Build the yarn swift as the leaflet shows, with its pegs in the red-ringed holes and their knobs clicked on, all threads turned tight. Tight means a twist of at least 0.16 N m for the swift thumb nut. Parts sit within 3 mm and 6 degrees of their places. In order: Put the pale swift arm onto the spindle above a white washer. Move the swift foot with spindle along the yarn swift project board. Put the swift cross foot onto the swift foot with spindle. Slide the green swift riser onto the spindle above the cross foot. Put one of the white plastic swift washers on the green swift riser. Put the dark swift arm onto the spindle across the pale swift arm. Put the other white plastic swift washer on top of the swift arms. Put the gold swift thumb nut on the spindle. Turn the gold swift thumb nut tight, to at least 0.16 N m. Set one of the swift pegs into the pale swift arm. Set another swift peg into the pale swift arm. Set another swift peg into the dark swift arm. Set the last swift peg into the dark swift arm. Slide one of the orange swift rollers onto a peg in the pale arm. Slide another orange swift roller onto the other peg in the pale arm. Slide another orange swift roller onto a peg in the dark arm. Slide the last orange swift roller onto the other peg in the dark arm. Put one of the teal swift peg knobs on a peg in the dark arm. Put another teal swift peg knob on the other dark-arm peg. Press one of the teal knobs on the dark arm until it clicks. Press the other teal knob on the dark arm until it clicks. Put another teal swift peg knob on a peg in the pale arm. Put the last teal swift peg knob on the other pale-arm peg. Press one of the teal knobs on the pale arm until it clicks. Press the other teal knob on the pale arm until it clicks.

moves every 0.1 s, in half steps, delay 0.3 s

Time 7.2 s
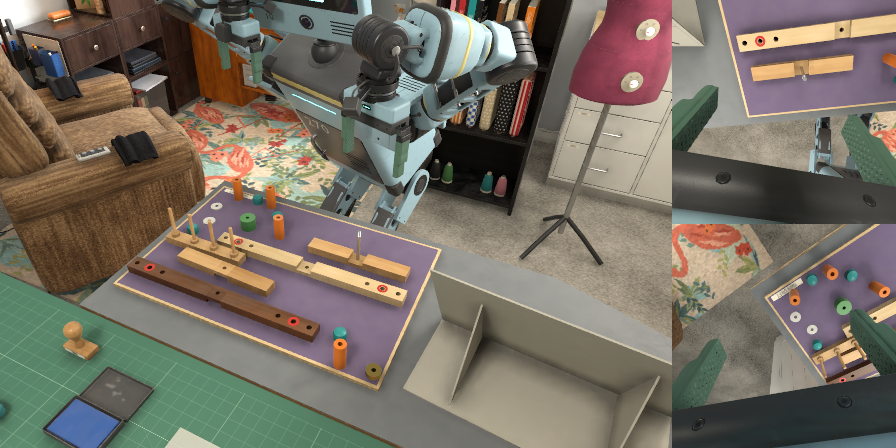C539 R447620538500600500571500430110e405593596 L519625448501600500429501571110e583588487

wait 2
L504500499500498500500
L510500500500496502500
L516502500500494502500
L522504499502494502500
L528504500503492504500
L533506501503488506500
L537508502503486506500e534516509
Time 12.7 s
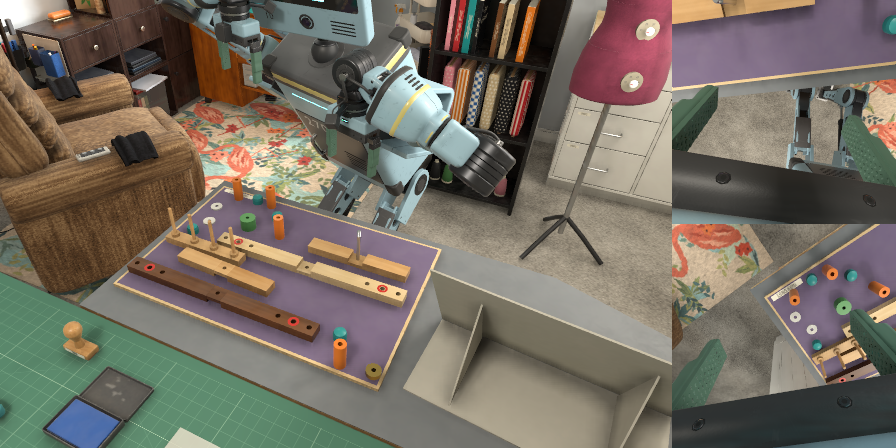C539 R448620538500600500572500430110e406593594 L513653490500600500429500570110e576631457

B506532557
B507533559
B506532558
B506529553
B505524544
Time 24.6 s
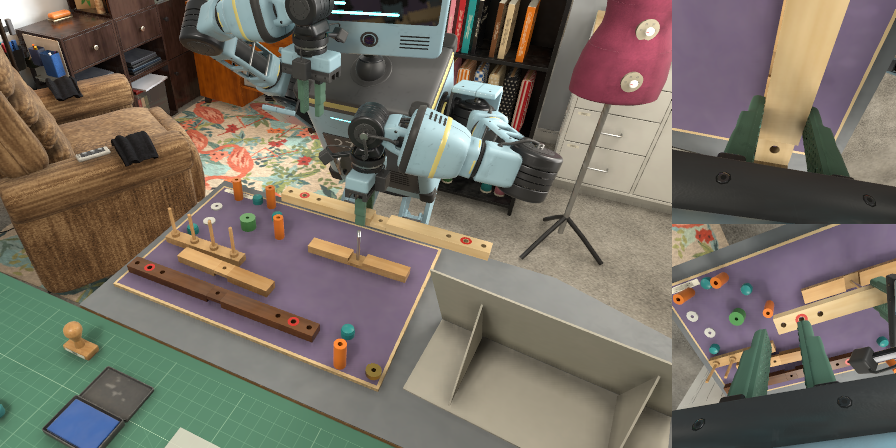C539 R492625492500600500582500443025e431593534 L526667463500600499541501591034e599629449

R551588437500584500500e541536441 L627500509e625520551
R551588439500584500500e546536444 L627504509e623524564
R552592441498584500500 L625510509e623530576
R550592442498582500500 L619518510
R543586449498572498500 L592526508
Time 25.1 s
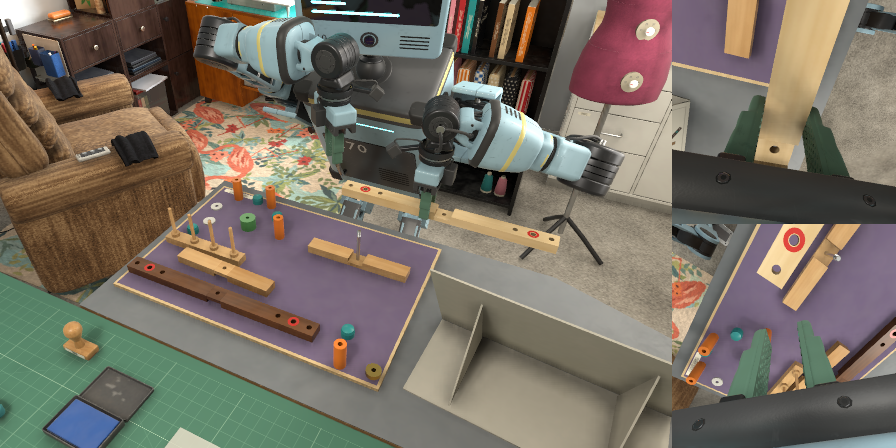C539 R506649475500600501515501401025e442599521 L562667466500600499542500591034e632634461

R536580456498562498500 L561530503
R523564468498544500500 L529518502
R513548480498526500500 L508506501
R505526491498512498500
R502508498
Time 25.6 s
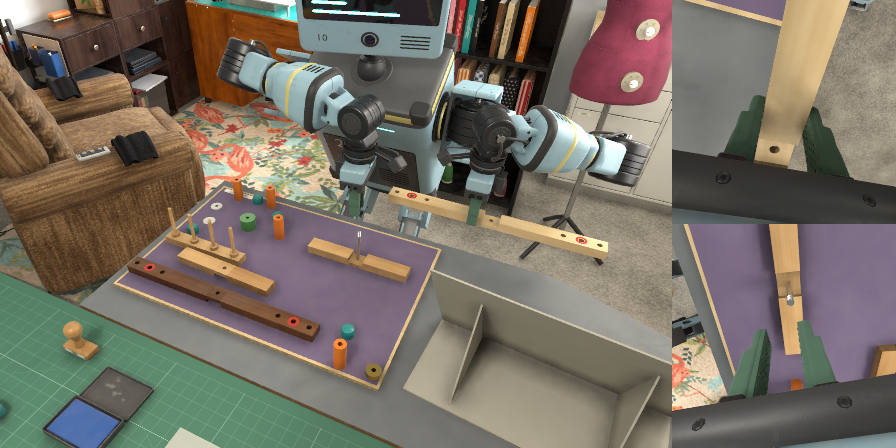C539 R515668464500600501462500407025e455607511 L580672467501600500541500591034e652641478

R500500500500500500500
hold
hold
R500516500
R500532498500498500500
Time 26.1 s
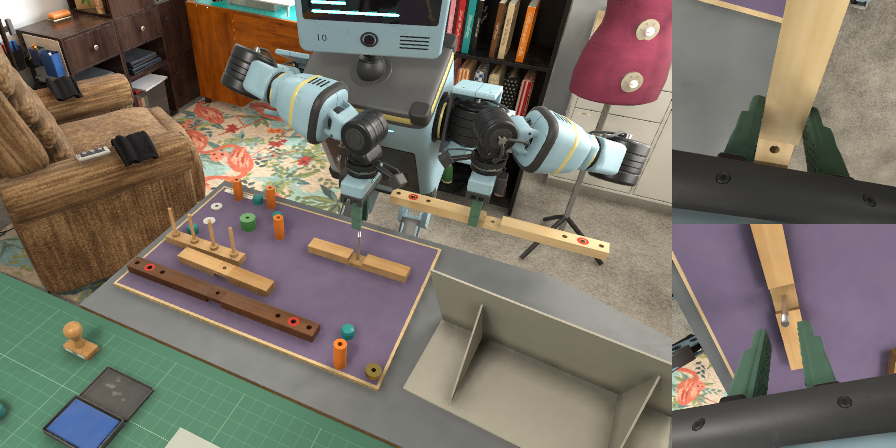C539 R516672463500600500457500409025e456608510 L580672467501600500541500591034e652641478

R500544498
R500546500
R502540502e501512494
R500528502e500506498
R500512500e500502500
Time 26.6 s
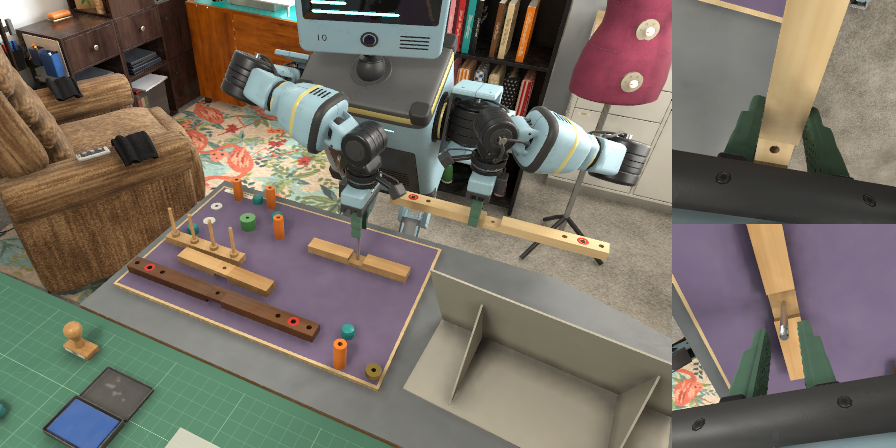C539 R516680463500600500458500409025e456612509 L580672467501600500541500591034e652641477

hold
hold
R500500500
R500500500500500500475
hold
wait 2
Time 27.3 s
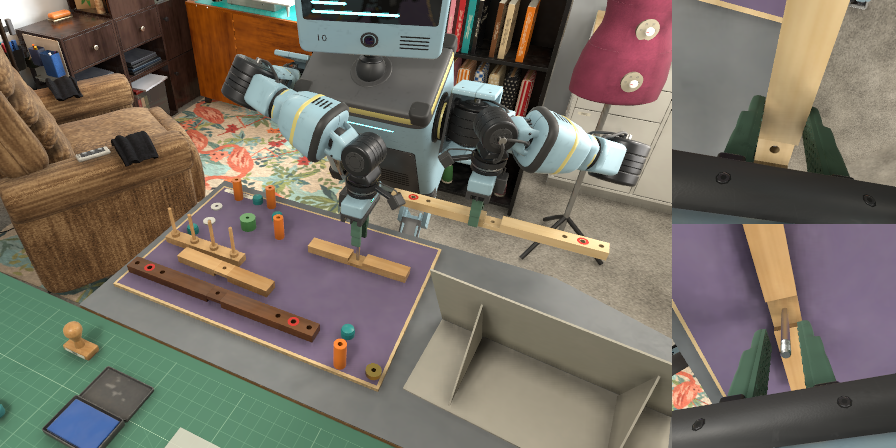C539 R516684463500600500458500409025e456613508 L580672467501600500541500591034e652641477

R500496500
R495480497
R485462492500506500500
R455458483500518500500
R425468471500528498500
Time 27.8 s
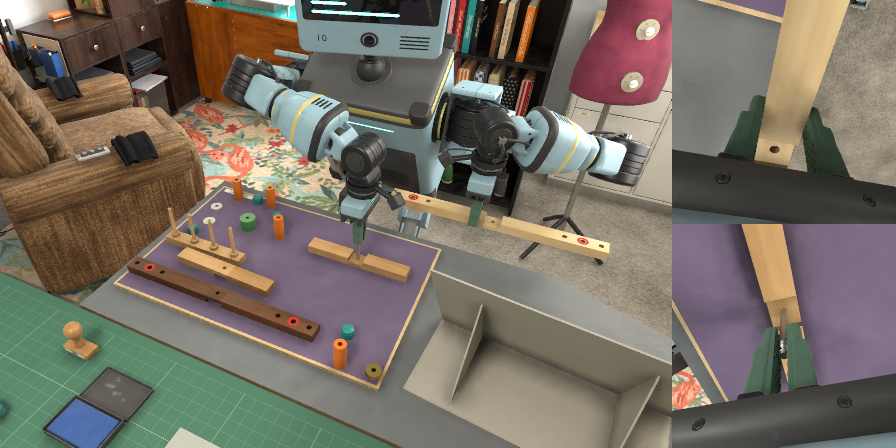C539 R516683463500600500458500409007e456612508 L580672467501600500541500591034e652641477

R405486462500536498500
R401504461500538500500
R424520469500530502500
R453524481500518502500
R478516491500508500500
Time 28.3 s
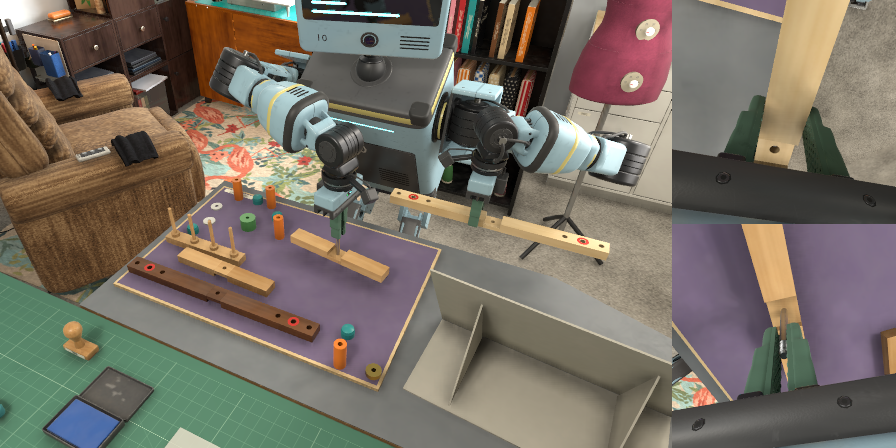C539 R499676456501600500439501421007e446611512 L580672467501600500541500591034e652641477

hold
hold
hold
R502508502e504496499
R500516502
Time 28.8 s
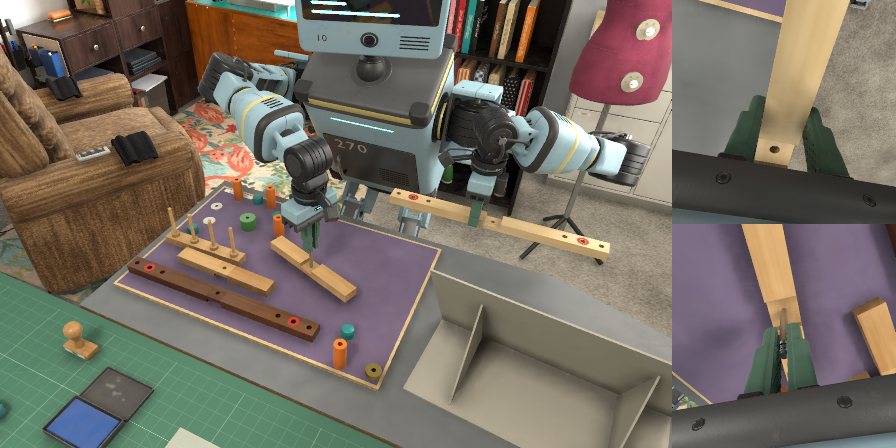C539 R490680452501600500430501429007e443613512 L580672467501600500541500591034e652641477

R500518502
R498514502
R500508502
hold
hold
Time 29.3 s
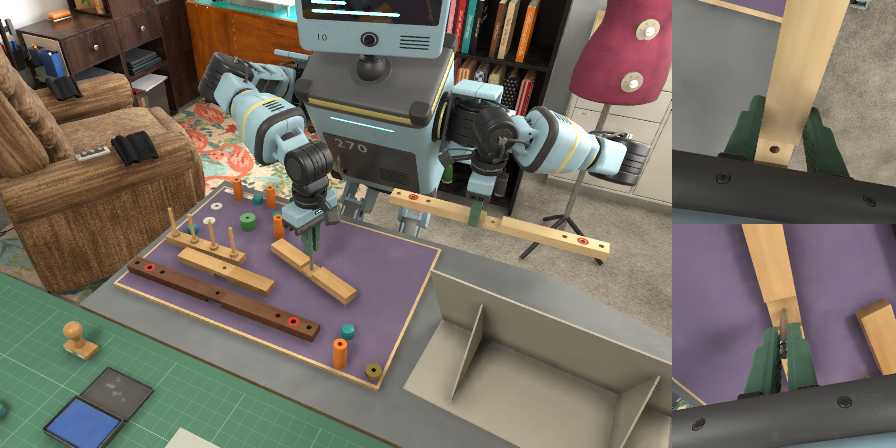C539 R490683452501600500430501429007e443614512 L580672467501600500541500591034e652640478

hold
R500500500500500500540
R500500500500500500540
R500500500498500500540
R500500500498500500527
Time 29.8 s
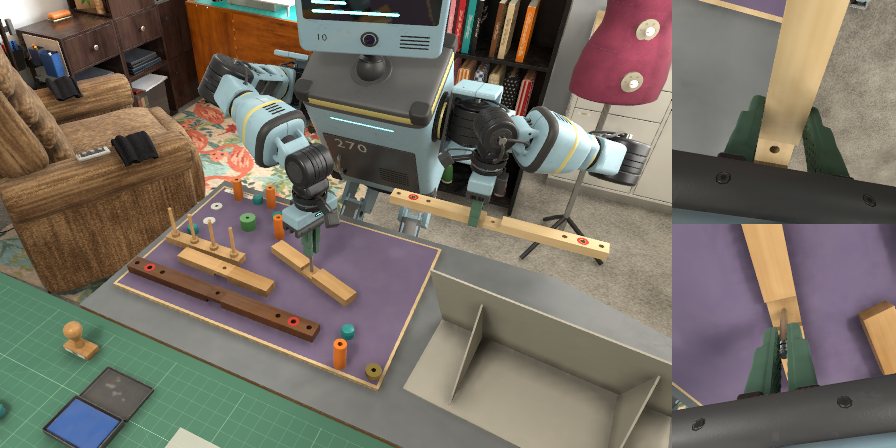C539 R490684453500600500430500429010e443614512 L580672467501600500541500591034e652640478

hold
hold
R498486500
R498462500500504500500
R492436499500520500500
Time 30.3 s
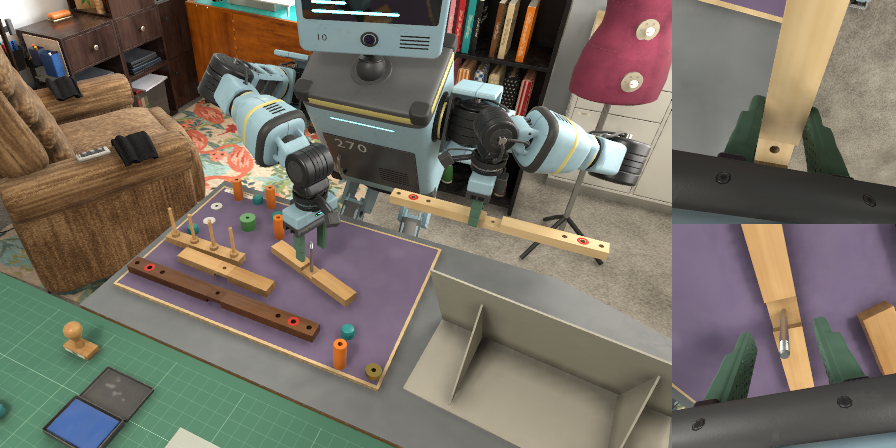C539 R490684452500600499430500429051e443614512 L580672467501600500541500591034e652640478

R479422497500544500500
R469424495500564500500
R461440496500578500500e501462522
R457458497500586500500e501466522
R457470495500590500500e492482515
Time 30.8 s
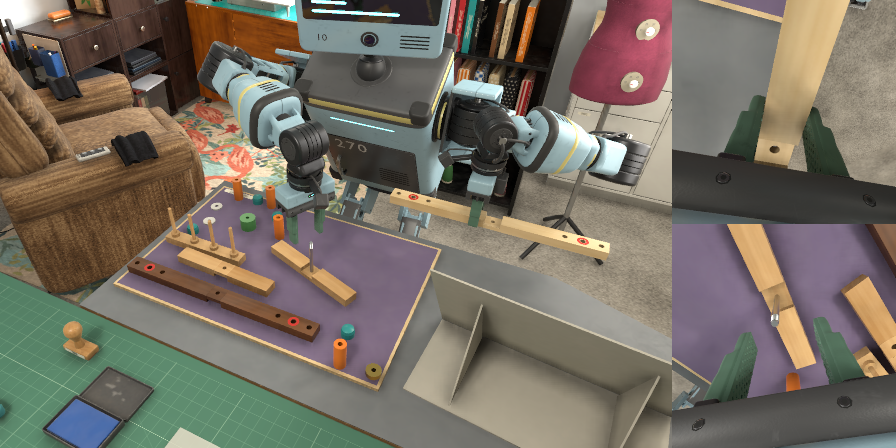C539 R485666452500600499409500458051e443607516 L580672467501600500541500591034e652640478

R457480495500588500500e483498509
R457490495500588500500e485498508
R457496495498588500500e481504507
R457498495498588500500e483504507
R457508497500588500500e480510503
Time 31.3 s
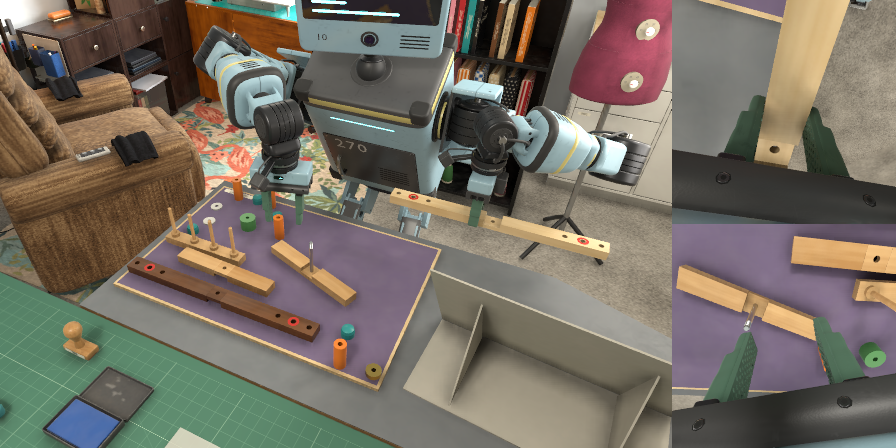C539 R475660451500600500405500531051e441602520 L580672467501600500541500591034e652641478

R457512495500588500500e480512503
R457518495500588500500
R457526497500588500500e480514503
R457536497498588500500e478518499
R457550495498588500500e480520499
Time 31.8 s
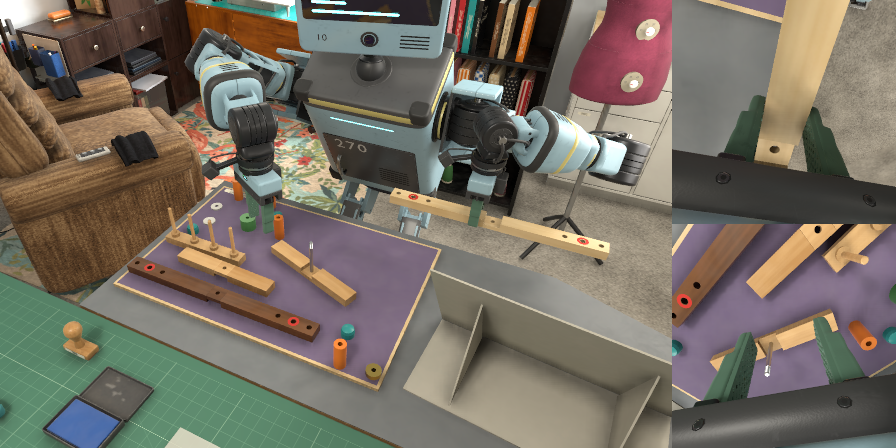C539 R463663449500600500458500591051e435604521 L580672467501600500541500591034e652641478

R461564496500582500500e475534496
R465584497500572500500e474544492
R475588498500552500500
R486574498498528500500
R496548499498510500500
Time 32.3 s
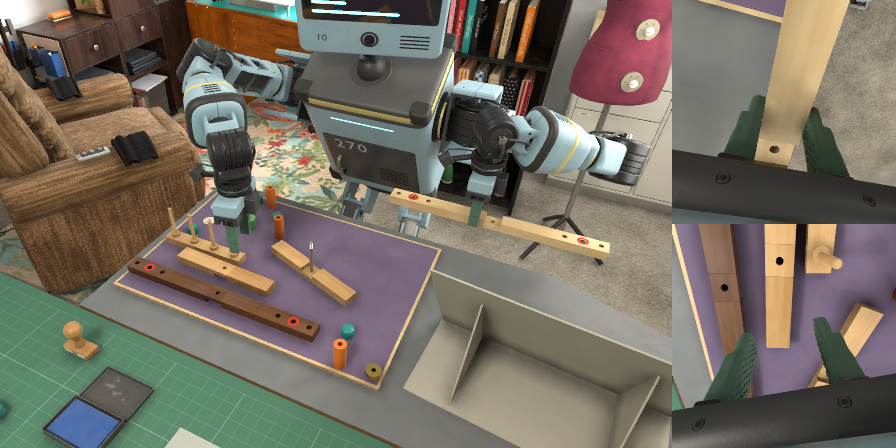C539 R452678448500600500533500594051e429612520 L580672467501600500541500591034e652641478

R498522500
R500506502500500500500
hold
R500498500
R500510500
